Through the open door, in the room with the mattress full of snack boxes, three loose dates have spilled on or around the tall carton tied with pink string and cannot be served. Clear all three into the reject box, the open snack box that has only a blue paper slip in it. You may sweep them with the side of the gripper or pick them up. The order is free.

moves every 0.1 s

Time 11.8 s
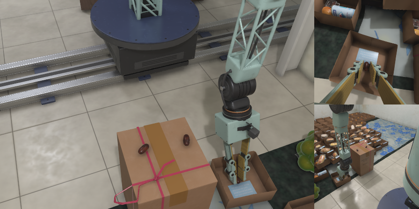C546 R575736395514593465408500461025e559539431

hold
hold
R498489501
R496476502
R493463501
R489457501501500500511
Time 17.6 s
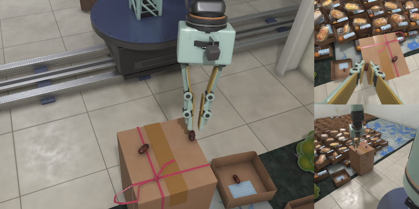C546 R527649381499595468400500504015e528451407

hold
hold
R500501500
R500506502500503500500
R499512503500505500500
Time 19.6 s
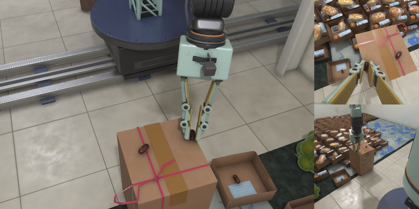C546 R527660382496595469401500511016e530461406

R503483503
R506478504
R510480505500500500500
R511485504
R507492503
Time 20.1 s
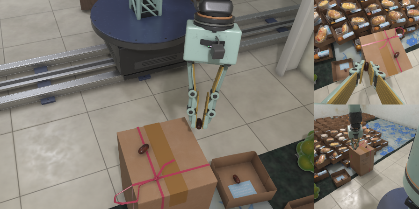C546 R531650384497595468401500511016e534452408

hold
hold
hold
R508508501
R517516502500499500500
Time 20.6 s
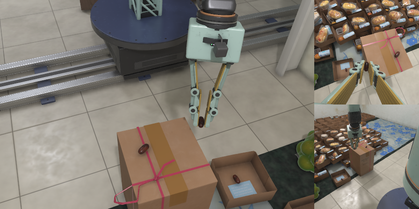C546 R532650384496595469401500511016e536452409

R524526504499498500500
R528531505499498500500
R530537505499497500500
R530540503498497499500
R528543503498497499500
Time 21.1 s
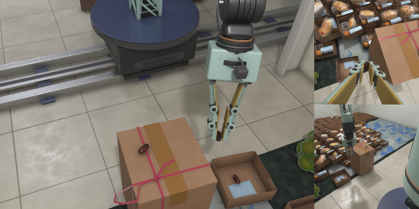C546 R548669386497595468400499506016e550471412

R526543503498496499500
R524544502497495499500
R522546501497495499500
R521546501497496499500
R521546501498496499500
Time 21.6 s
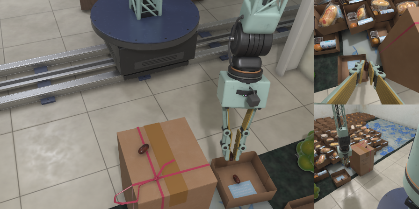C546 R560691387499594465400499500016e561496418

R519547501498497499500
R518547500498497499500
R517547499
R516547498
R513543498
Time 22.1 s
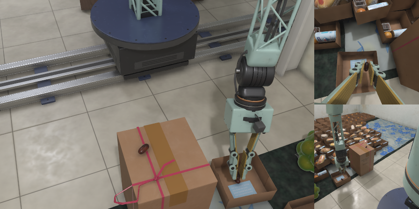C546 R571720387500593464400499496016e565523427

R509537497498499498500
R506529496
R503523496
R501514496
R500509498499500499509
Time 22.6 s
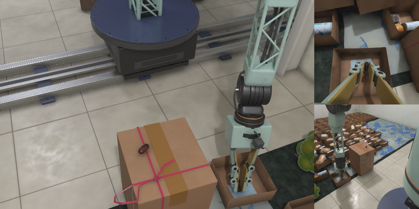C546 R574735385501593463400500495016e564540433

hold
hold
hold
hold
hold
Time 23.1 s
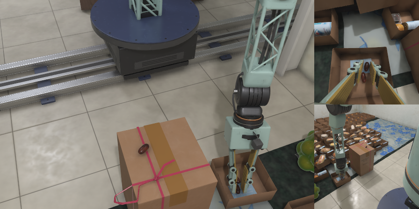C546 R574736385502593462400500495025e563541433

R499489502
R497476503
R495462503
R491455504501500501511
R488449502502501501500
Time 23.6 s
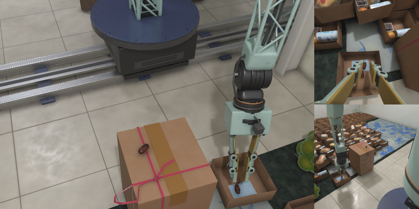C546 R572721387503592461400501495025e565525428

R486448501502503501500
R484448499502505501500
R483449499502507502500
R482448498502508502500
R481448497502509501500
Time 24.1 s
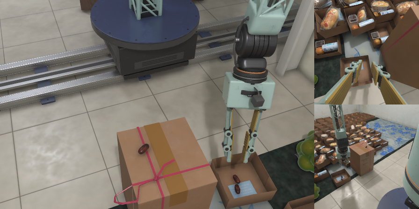C546 R563689386499593463400501505036e564496419

R478449496502510501500
R477450496502510501500
R474453495502511501500
R470455494502511501500
R465459492502511501500
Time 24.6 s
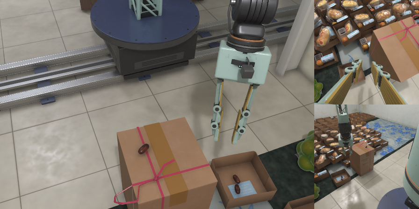C546 R549663384493594466403502524036e555468414

R460463491502511501500
R456470489502511501500
R452477488502511501500
R448487487502510501500
R447492486501509501500
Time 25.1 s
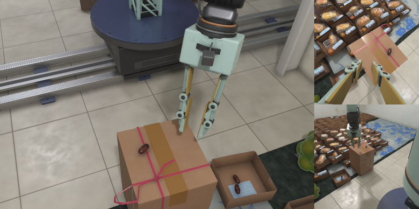C546 R523651377488595470409501542036e535453408

R447499487501508501500
R449503487500508501500
R455507488500506501500
R464508491500503501500
R474507494500502502500
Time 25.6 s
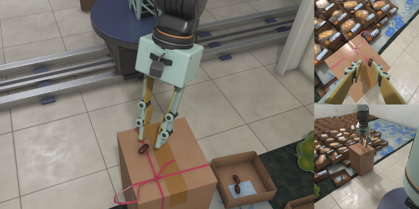C546 R499653371485595473414501551036e512455404

R483505495
R492502497
hold
hold
hold
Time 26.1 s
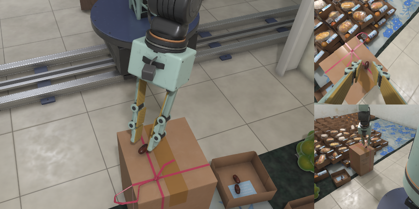C546 R496654370483595473414500552036e509456403

R499507499
R498513499
R498514499
R499511498
R499508498
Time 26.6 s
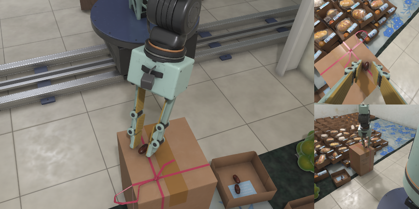C546 R495660369483595473414499552036e508462402

R500505499
R500502500
hold
R500500500500501500478
hold
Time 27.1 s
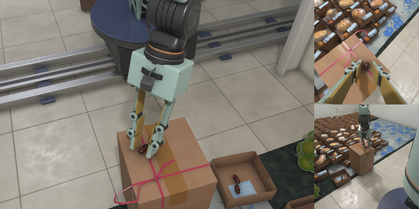C546 R495661369483595473415500553036e508463402

hold
hold
hold
hold
R500499500
R500495501
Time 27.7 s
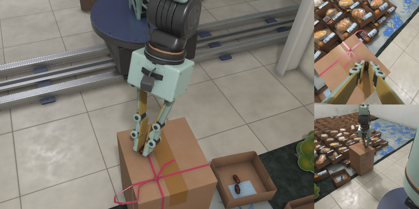C546 R495661369483595473415500553016e508463402

R502489502
R505482503
R508478504
R511480505500500500500
R512486506
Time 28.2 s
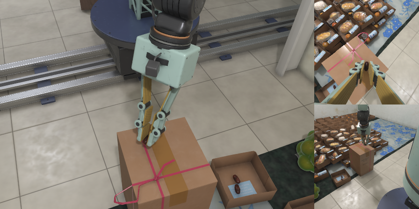C546 R498652371483595473415500552016e511454404

R507493503
R502498501
hold
R500500500
R502500501
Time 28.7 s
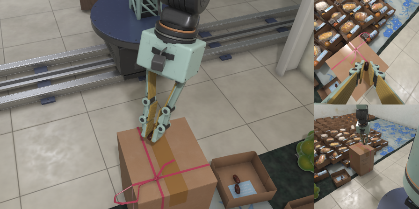C546 R500650372483595473415500552016e513452404

R511500503500498500500
R522500506500496500500
R534500509500494500500
R542501512499491500500
R547503513499487500500
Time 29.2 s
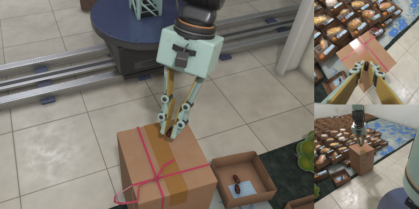C546 R514650376486595471410500544016e525452406

R548506513500484500500
R547511512500483500500
R543515511500483499500
R538519510500482499500
R535522508500481499500
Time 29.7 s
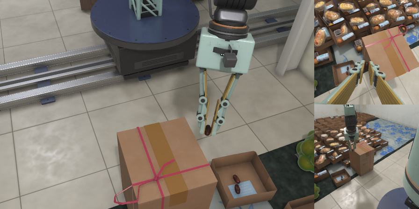C546 R539656382494594467401498514016e544458410

R531527507500482499500
R529530506499482498500
R526532505499481498500
R524533505499481498500
R523534504499482498500
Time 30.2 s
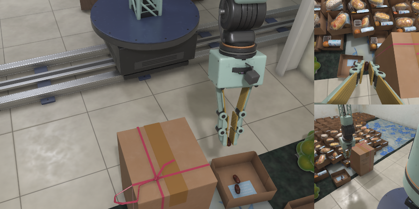C546 R554673386505594466402498480016e551475412

R522536504500482498500
R521538503499482497500
R521540502499482497500
R521543503499482498500
R522544503498483498500
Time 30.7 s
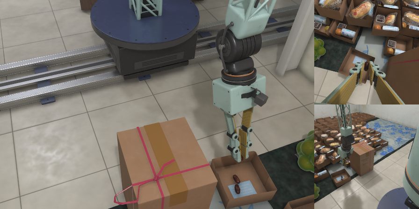C546 R567694387517594470414499449016e552497414

R522546502498484498500
R521548501499487498500
R520548501499491498500
R519547501499495498500
R516543499499498498500
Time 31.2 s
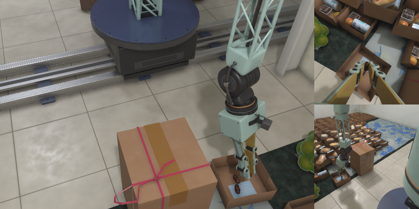C546 R578717388524593473426500432016e554523421

R513538498
R509530498
R506523497
R503515497
R501509498499500500509
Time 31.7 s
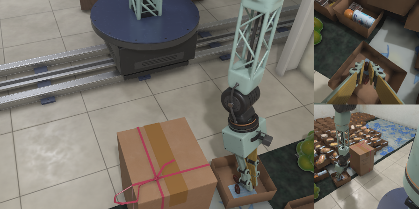C546 R584735388525593474427501432016e554540428

hold
R500501499
hold
hold
hold
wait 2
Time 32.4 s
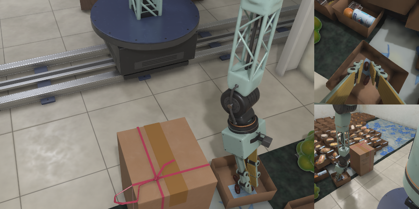C546 R584736387525593473427500432025e554541429

R498492502
R496483504
R494475506
R493471509
R491462510
